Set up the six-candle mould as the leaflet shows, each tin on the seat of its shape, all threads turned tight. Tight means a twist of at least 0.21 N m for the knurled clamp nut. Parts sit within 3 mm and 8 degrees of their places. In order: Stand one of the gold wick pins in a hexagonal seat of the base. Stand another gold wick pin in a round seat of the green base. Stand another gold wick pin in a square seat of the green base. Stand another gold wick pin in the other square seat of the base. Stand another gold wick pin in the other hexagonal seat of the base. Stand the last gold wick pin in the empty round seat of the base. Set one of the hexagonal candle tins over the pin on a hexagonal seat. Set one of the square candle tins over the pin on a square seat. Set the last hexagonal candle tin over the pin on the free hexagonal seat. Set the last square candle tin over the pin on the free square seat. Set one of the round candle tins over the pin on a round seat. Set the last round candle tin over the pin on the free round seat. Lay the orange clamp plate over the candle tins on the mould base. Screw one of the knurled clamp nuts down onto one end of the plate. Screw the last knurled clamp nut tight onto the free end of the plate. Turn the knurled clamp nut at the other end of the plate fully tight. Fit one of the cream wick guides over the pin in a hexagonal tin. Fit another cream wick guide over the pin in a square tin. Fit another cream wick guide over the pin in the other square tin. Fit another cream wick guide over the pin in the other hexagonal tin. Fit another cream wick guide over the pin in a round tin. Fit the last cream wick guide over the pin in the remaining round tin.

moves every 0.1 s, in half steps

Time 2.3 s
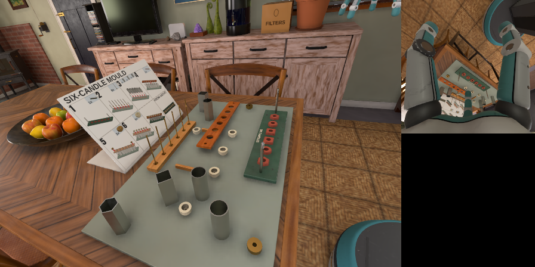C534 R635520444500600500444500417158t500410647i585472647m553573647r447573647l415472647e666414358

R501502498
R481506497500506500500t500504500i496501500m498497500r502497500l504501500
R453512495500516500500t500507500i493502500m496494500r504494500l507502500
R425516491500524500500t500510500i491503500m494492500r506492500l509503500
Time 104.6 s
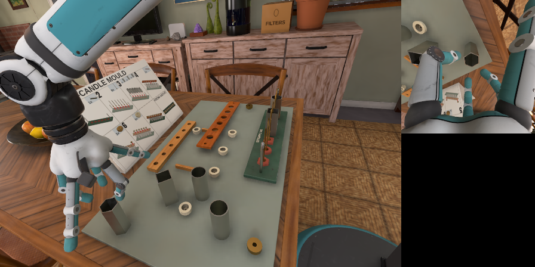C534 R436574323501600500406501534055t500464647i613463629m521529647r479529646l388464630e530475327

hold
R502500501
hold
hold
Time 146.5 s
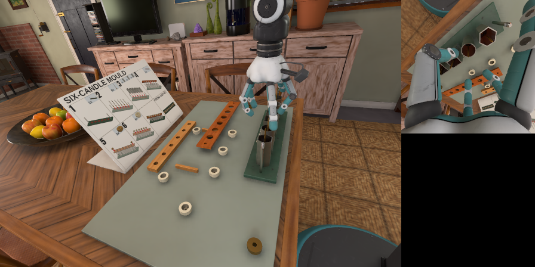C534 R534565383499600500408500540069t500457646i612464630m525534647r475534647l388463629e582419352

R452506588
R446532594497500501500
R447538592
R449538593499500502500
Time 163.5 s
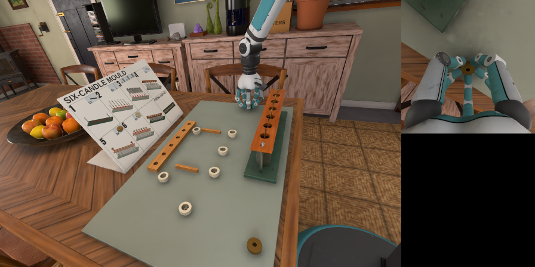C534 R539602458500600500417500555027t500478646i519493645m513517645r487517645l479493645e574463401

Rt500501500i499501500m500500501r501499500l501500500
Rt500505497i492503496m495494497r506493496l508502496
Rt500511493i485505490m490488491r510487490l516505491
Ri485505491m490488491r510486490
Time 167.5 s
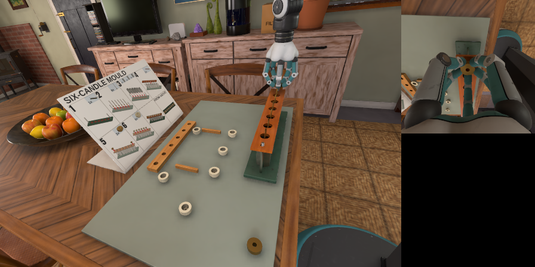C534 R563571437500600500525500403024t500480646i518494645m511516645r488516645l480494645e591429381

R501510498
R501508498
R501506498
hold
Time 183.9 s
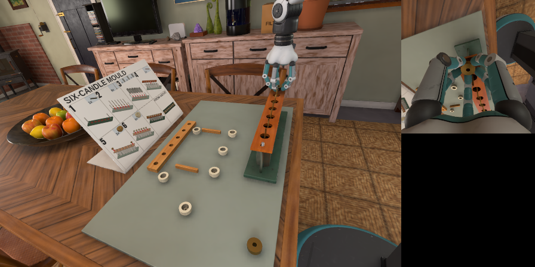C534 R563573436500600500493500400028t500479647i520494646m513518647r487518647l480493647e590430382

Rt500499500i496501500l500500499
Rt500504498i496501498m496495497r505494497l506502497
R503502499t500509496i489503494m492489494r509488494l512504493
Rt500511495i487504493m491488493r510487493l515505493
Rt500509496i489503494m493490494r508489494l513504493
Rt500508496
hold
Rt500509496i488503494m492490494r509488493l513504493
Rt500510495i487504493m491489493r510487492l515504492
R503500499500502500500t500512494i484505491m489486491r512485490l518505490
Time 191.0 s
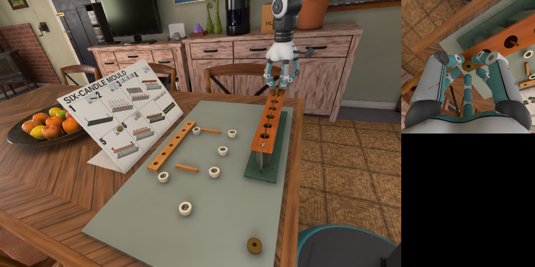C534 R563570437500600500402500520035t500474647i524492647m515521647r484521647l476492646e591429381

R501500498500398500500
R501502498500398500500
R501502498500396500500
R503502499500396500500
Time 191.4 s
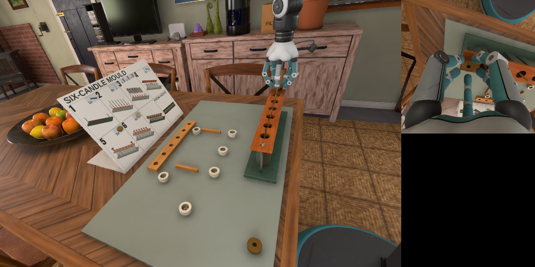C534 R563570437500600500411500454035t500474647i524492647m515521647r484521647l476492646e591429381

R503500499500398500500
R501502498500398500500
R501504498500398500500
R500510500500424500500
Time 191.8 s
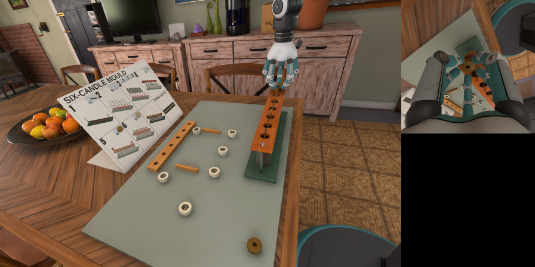C534 R563571437500600500469500405035t500474647i524492647m515521647r484521647l476492646e591429381

R502518501500466500500i499501500r501500500
R503518499t500504500i496502500m498497500r503497500l503501500
Rt500505500i495502500m497496500r504496500l504501500
Rt500505500i495502500m497496500r503495500
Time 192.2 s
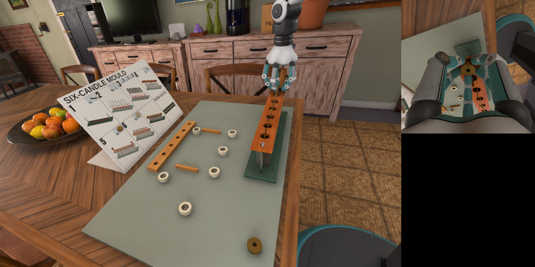C534 R563573437500600500493500400030t500477647i522493647m514519647r486519647l478493646e590430382

R501502498t500505500i495502500m497496500r501499500l504502500
Rt500501499i497501499m498498499r502497498l502501499
Rt500505497i492503495m494492495r506491495l508503496
Rt500509494i486504491m491487491r510486491l514505492
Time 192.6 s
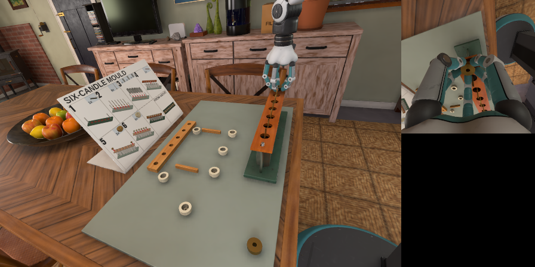C534 R563574437500600500493500400025t500480646i518494646m512517647r487517647l480493646e590430382

Rt500508496i488504493m492489493r509488493l512504494
Ri489504494
Rl511505494
Rm493490494
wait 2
R500500500500526500500
R500500500500568500500
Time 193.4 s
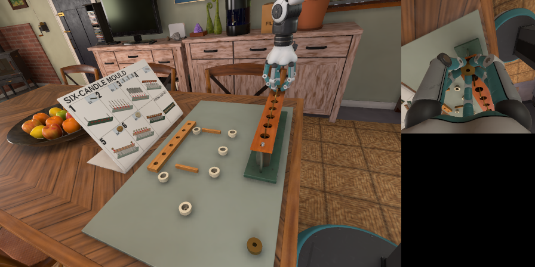C534 R563574437500600499478499402025t500481646i518493646m513516646r488517647l480493646e590430382

R503500499500594500500i489505494m491490493r508488493l512505494
R503500499502602501500t500509496i487506493m489489492r508486492l513505493
R500500500500604500500t500511494i485507490m488487490r509484490l516505491
R500500500500602500500
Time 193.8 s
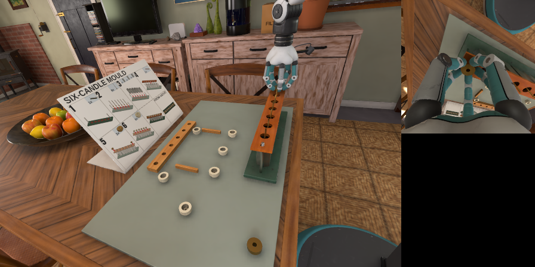C534 R563574436500600499417500444024t500481646i518493646m512516646r488517646l481493646e590430382

R502500501500602500500
R502500501500604500500
R502500501500604500500
R502500501501602498500
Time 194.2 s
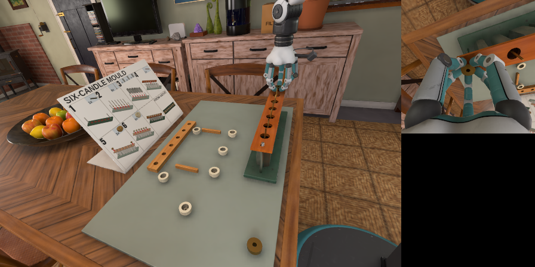C534 R563574436500600499400500509024t500481645i518494646m512516646r488517646l481493645e590430382

R502500501501602498500
R502500501500602500500
R502500501500604500500i485508491
R504500502500604500500
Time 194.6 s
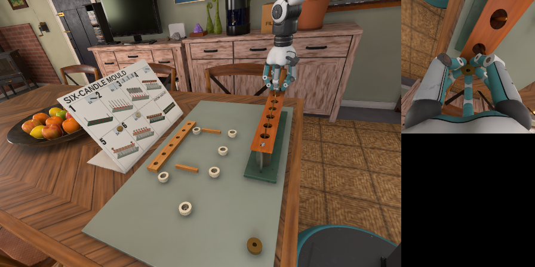C534 R563574436500600500443501582024t500481646i518494646m512516646r488517646l481493645e590430382

R504500502500602500500
R504500502500602500500
R504500502500604500500
R504500502500604500500
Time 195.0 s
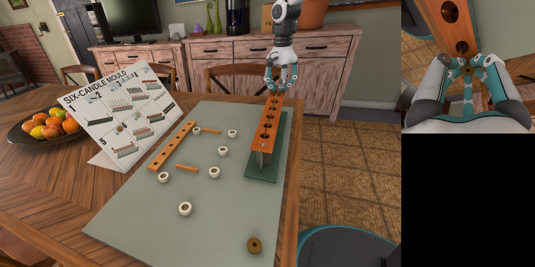C534 R562574436500600499516501599024t500481646i518494646m512516646r488517646l481493645e590430383

R504500502500602500500
R504500500500602500500r508484491
R504500500501602498500
R504500500501604498500
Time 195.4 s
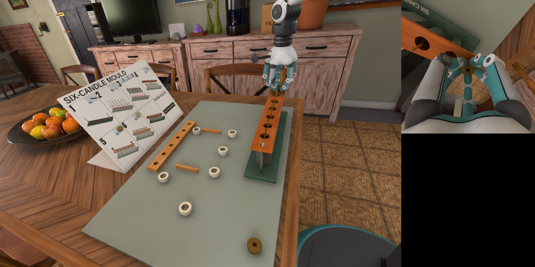C534 R562574436500600500574500567024t500480646i518494646m512516646r488516646l481492646e590430383

R504500500500604500500
R504500500500602500500
R504500500500602500500
R503500499500604500500i485508491m490487491r509485491l515508491
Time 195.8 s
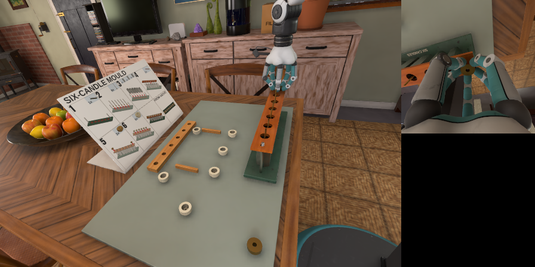C534 R563574437500600500599500486024t500481646i518494646m511516646r487516646l481492646e590431383

R503500499500604500500
R503500499500602500500
R503500499501596498500
R503500499501560498500
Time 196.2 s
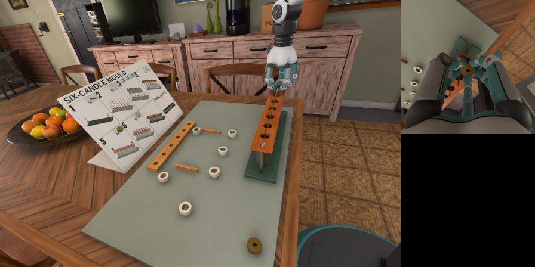C534 R563574437500600500566500425024t500481645i518494645m511516646r487516646l480493646e590431383

hold
Rt500509496i488507494m492488493r508487493l513507493
R503500499500500500500t500508497i490506495m493490494r507488494l512506494
Rt500506497i492505496m494491495r506491495l509505495
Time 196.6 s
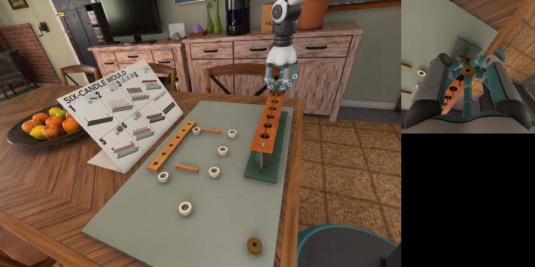C534 R563574437500600500563500422024t500481646i518494646m512516646r487517647l480493646e590431383

Rt500502499i497502498m498497498r502496498l504502498
R501498498t500500499i500500499m500500499r500500499l500500499
Rt500499500i501500500m500501500
Rr500500499l500500499
Rt500499500i501500500m500501500r499500500l499500500
Rt500497499i502499499m501502499r498502500l498499500
Ri502499499l498499500
Rm501501500
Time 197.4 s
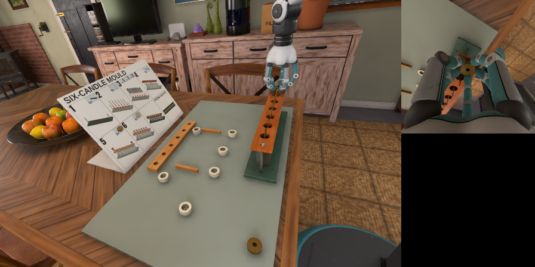C534 R563573437500600500563500422031t500477646i520493646m513519646r485519647l477492646e590430382

R503502499t500499501i503499501m501501501r500501500l499500501
Rt500499501m501501501r500501500
Rt500499501
Ri502500500m501501500
R501482498t500496500i504499500m503503500r498503500l497500500
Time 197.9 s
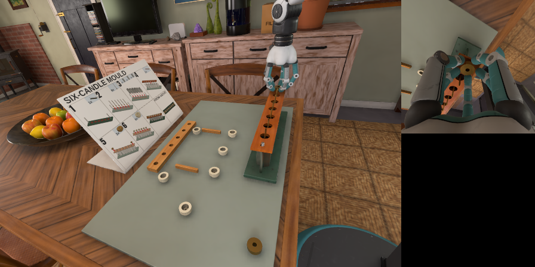C534 R563574437500600500563500422034t500475646i524492646m514520646r484521647l476491647e590430382

R501450498
R495426484500488500500t500497500
R485420460500466500500
R476438436500446500500
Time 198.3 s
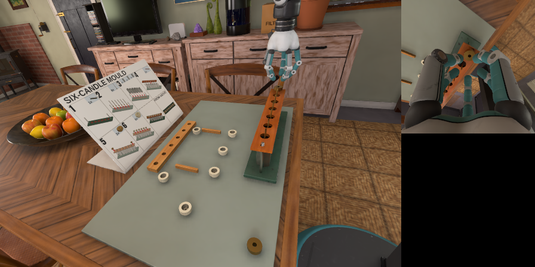C534 R561560433500600500572500430041t500471646i527491646m517523646r483523647l473491647e594423372

R470474417500430500500
R466502408499420502500
R465514406497416501500
R465516406498416499500
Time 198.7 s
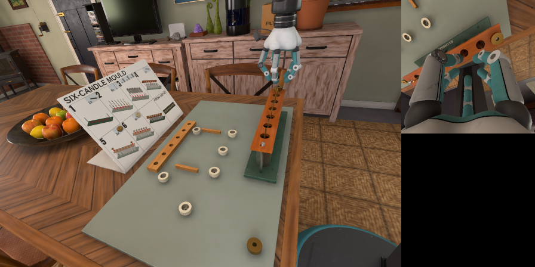C534 R554557414500600500598500481042t500471646i527491646m517523646r483523647l473491647e593418361

R465516406500418500500
R465516406499418502500
R465516406497418501500
R464516407497418501500
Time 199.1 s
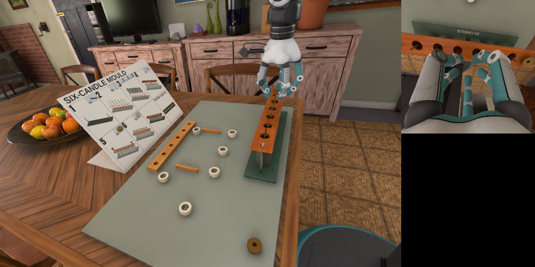C534 R546560393501600500591499542042t500471646i527491646m517523646r483523647l473491647e591416354

R467516407499418502500
R467516407499418502500
R465516406497418501500
R464516407497418501500
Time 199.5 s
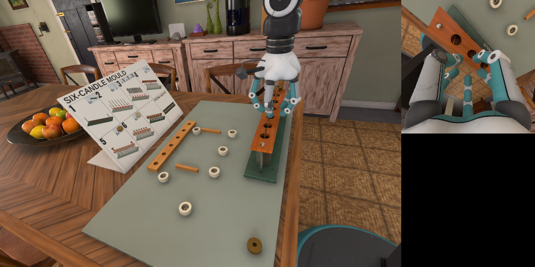C534 R538563372501600501549499587042t500471646i527491646m517523646r483523647l473491647e587416347

R464516407499418502500
R466516408499418502500
R464516407497418501500
R464516407497418501500
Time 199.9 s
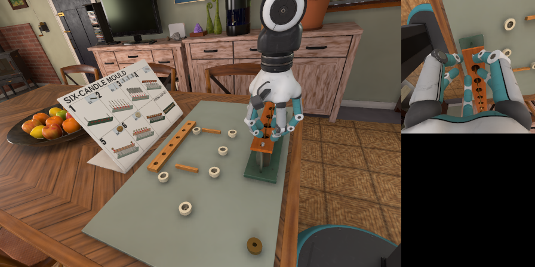C534 R530566352500600501489499599042t500471646i527491646m517523646r483523647l473491647e581417340

R464516407497418501500
R464516407497418501500
R464516407497418501500
R465516406497418501500
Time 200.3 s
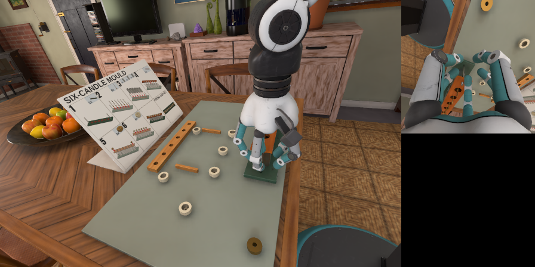C534 R522570332500600500433500574042t500471646i527491646m517523646r483523647l473491647e574420332

R464516407499418502500
R463522409499420502500
R466536413497424501500
R473554428498438499500
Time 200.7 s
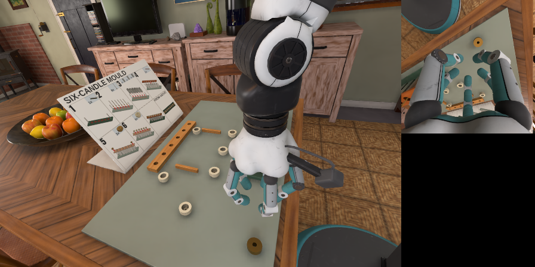C534 R515575312500600500403500523042t500471646i527491646m517523646r483523647l473491647e566426322

R482570454499458502500
R492576477499478502500
R498572492497492501500
R501554498
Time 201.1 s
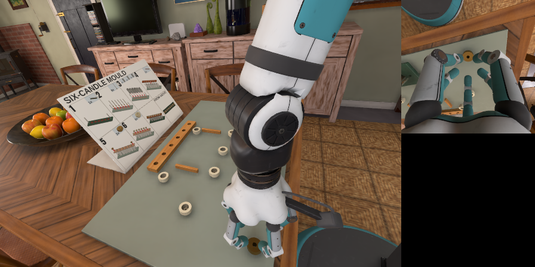C534 R512588305500600501400500502042t500471646i527491646m517523646r483523647l473491647e554436316

hold
R504506502
hold
hold
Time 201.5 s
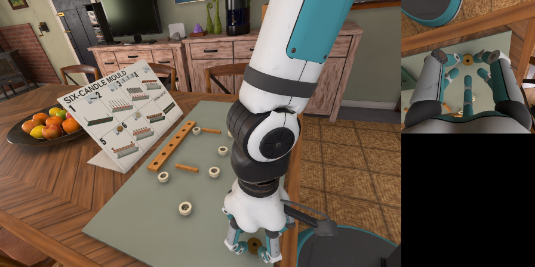C534 R512593305500600500400500502042t500471646i527491646m517523646r483523647l473491647e552438316

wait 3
R504500502
hold
R502500501
hold
hold
R502518501
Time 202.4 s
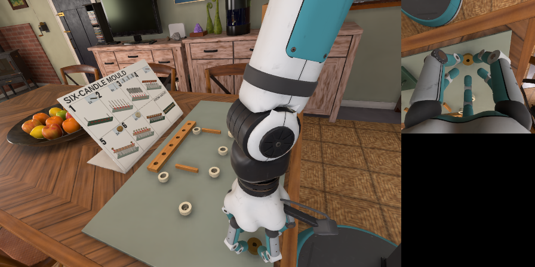C534 R512593305500600500400500502042t500471646i527491646m517523646r483523647l473491647e552438316

R503536499t500501500i499500500m499499500r502499500l502501500
R503542499r502498499l502501499
R503538499t500505498i493502497m495494497r505493497l508503497
R504524502t500502500i498501500m499498500r501498500l501500500
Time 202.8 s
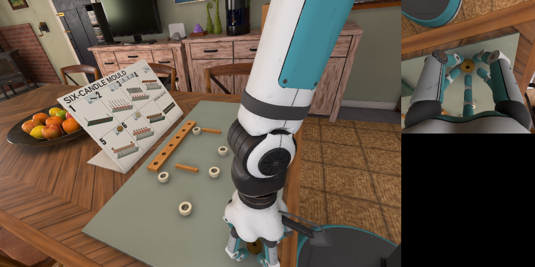C534 R512600305500600500400500502039t500472646i526491646m516522646r484522646l475492646e548444314

Rt500503499i496502498m497496498r503496498l505501498
Rt500498501i502499501m501502501r499502501l498499501
R503500499t500500501i499500500m500499500r501499500l501500500
Rt500504499i494502498m497495498r504495498l506502498
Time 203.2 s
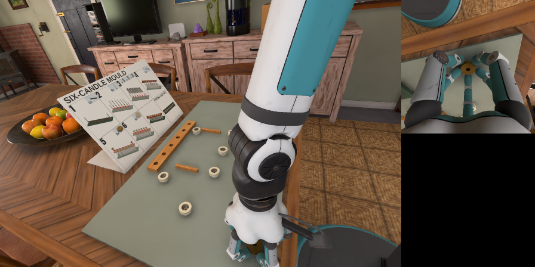C534 R512602305500600500400500502033t500474646i523492645m514520645r486519646l478493646e547445314

Rt500502500i500500501m500500501r500500501l501500501
Rt500504500i499501501m499499501r501498501l502501501
Ri504499502m502503502r498503502l497499501
Rt500503501
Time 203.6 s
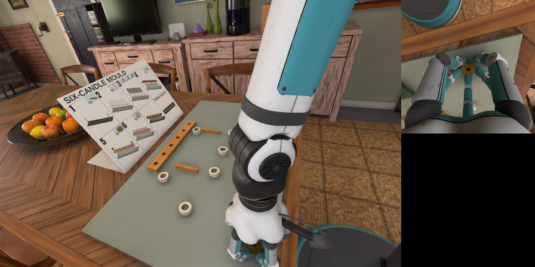C534 R512602305500600500400500502029t500478646i523493646m514519646r487519647l479493646e547445314

Rt500500501i500499500m500501500r500499500l501500500
Rt500504498i492502497m495494497r505493497l508503497
Rt500509495i484505493m491487493r510486493l516505493
Rt500510495i484505493m491487493r510487492l515505493
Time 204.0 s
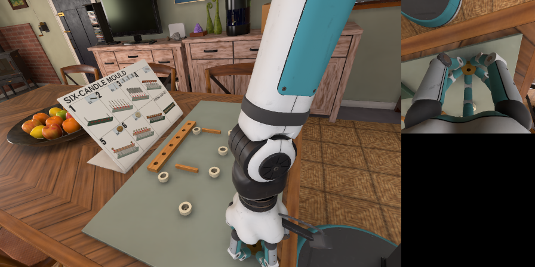C534 R512602305500600500400500502025t500480646i520493645m512517645r488516646l482494645e547445314

Rt500509495i487505493
Rt500507496i490504495m494491495r506490494l510504495
hold
hold
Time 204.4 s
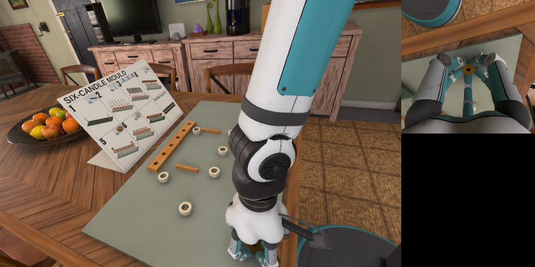C534 R512602305500600500400500502025t500480646i520493645m512517645r488516646l482493646e547445314

R504466509500488500500t500507497
R508434518500472500500
R515426535500448500500r507490493l511505494
R518438551500424500500t500509496i488505494m492489494r508488493l513505493
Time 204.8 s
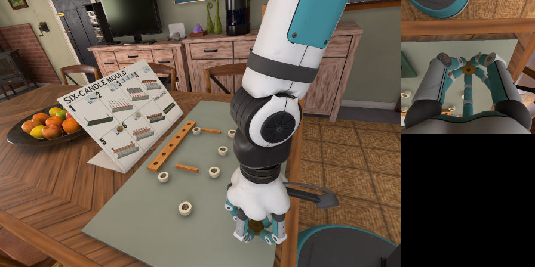C534 R514589310500600499404500473025t500480646i520493645m512517645r488516646l482494646e554436318

R518452558500412500500t500510494i486506492m491487492r509487491l514506491
R518464558502410501500t500511494i485506492r510486491l515506491
R518468558502410501500
R521468557500410500500t500510495r509486491
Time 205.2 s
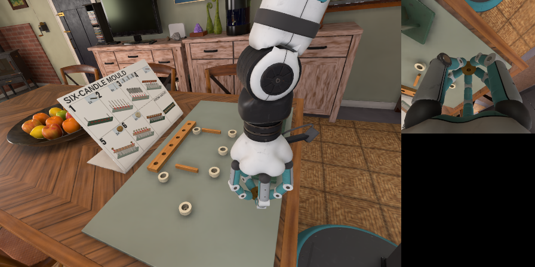C534 R517582321499600499435499424024t500481645i520493645m512517645r488516646l482494645e562428326

R521468557501412498500
R519468556502414501500
R519470556502414501500
R519470556502414501500
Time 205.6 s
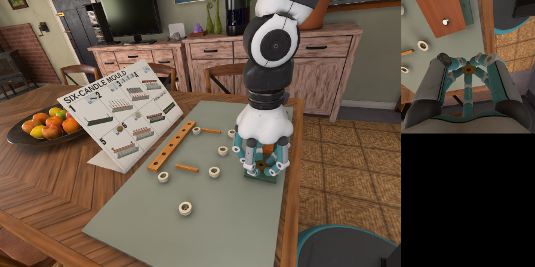C534 R521574335500600499503499400024t500481645i520493645m512517645r488516646l482494645e569423333

R518470555500414500500
R519468554500414500500
R520468554502414501500
R520470554502414501500
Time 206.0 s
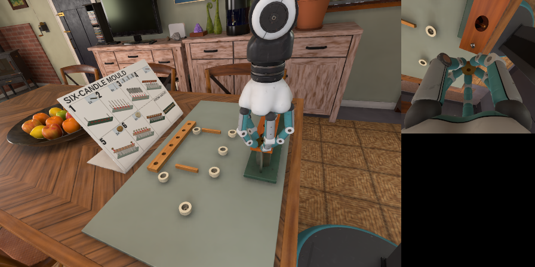C534 R525566347499600499563500422024t500481645i520493645m512517645r488516646l482494645e577419338

R518474551503422499500
R514478542501436498500
R511486526500458500500i485506491m491486491l514507492
R505494512500482500500
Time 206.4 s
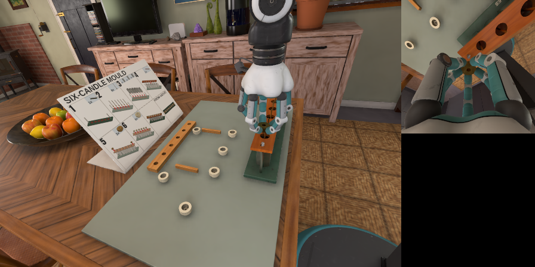C534 R527562355500600499588500453024t500481645i520493645m512517645r488516646l482494645e583417340

hold
hold
R503502499502500501500
hold
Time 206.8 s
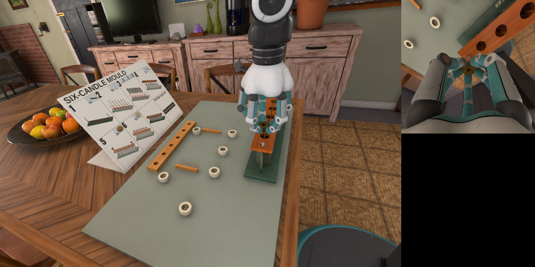C534 R527562355500600500589500454024t500481645i519493645m512517645r488516646l482494645e583417340

hold
R504504502
R504520502
R502538501
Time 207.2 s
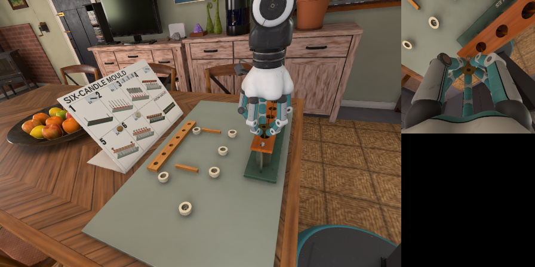C534 R527565355500600500589500454024t500481645i519493645m512517645r488516646l482494645e581417341

R500542500
R503534499
R504522500
R504514502
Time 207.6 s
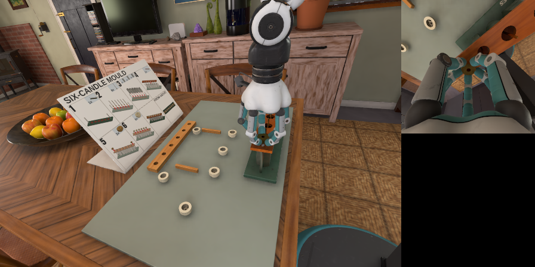C534 R527572355500600500589500454024t500481645i519493645m512517645r488516646l482494645e575420342

R502510501t500509496r508485491
R502510501
hold
Rt500509495i486506492m492486492r509485491l516507491
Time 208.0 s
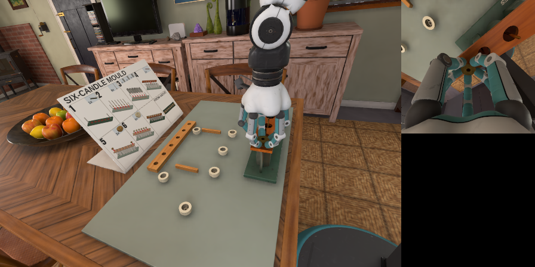C534 R527573355500600500589500454024t500481646i519493645m512517645r487516646l482494646e573421343

R502502501
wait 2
R502502501500544500500
R501502503500588500500
R503502504500604500500
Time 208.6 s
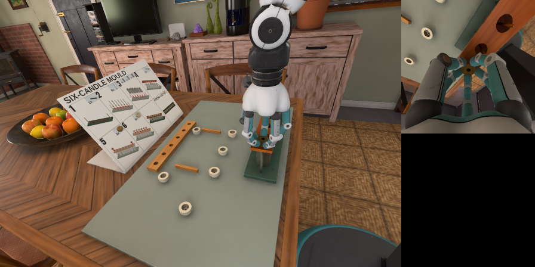C534 R527573355500600500576500435024t500481646i519493645m512517645r487516646l482494646e573421343

R504502502500606500500
R504502502500606500500
R504502502500606500500
R502500501500606500500
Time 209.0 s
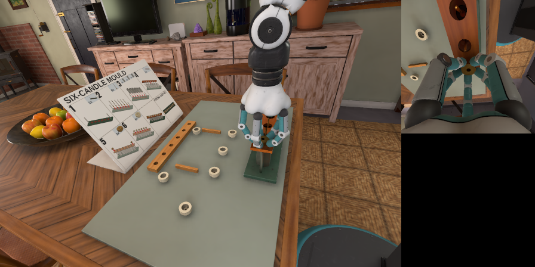C534 R527573355500600500497500400024t500481646i519493645m512517645r487516646l482494646e573421343

R502500501500606500500
R502502501500606500500
R502502501500606500500
R502500501500606500500
